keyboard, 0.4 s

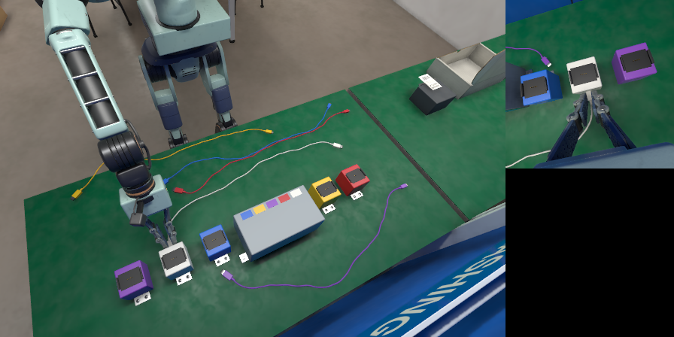R -190 702 193, 17 92 -36, -89 -1 -45, 11. Base. Camera 764, 4 86 51, 100 -5 0

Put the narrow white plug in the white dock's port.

> z16
